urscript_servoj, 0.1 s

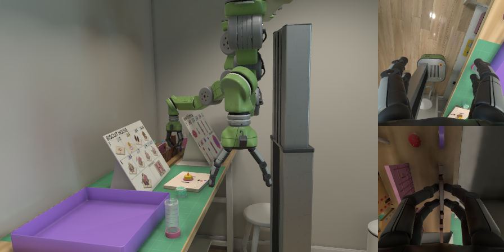R joints 44 4 47 36 147 105 -65, 422 -522 75, 1 0 -100, -98 20 -1, 5, tips 18 -10 147, 18 12 148, -18 12 147, -18 -10 148. L joints 80 -47 81 76 124 142 -136, 131 493 210, 0 0 -100, 100 1 0, 126, tips 18 74 147, 18 -74 147, -18 -74 147, -18 74 147. Torso joints 839. Base. Camera 202 1328 496, 7 -98 -16, -100 -7 -3
servoj([0.7624, 0.0780, 0.8152, 0.6231, 2.5703, 1.8281, -1.1395]) # right
rq_move(244) # right
set_thumb([0.018, -0.010, 0.147]) # right
set_index([0.018, 0.012, 0.148]) # right
set_middle([-0.018, 0.012, 0.147]) # right
set_ring([-0.018, -0.010, 0.148]) # right
servoj([1.4046, -0.8145, 1.4127, 1.3211, 2.1707, 2.4862, -2.3699]) # left
rq_move(0) # left
set_thumb([0.018, 0.074, 0.147]) # left
set_index([0.018, -0.074, 0.147]) # left
set_middle([-0.018, -0.074, 0.147]) # left
set_ring([-0.018, 0.074, 0.147]) # left
set_torso([0.839])
set_base([0.000, 0.000, 0.0000])

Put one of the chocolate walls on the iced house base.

servoj([0.7621, 0.0760, 0.8165, 0.6241, 2.5698, 1.8288, -1.1397]) # right
rq_move(255) # right
set_thumb([0.018, 0.013, 0.134]) # right
set_index([0.018, -0.021, 0.127]) # right
set_middle([-0.018, -0.021, 0.127]) # right
set_ring([-0.018, 0.023, 0.126]) # right
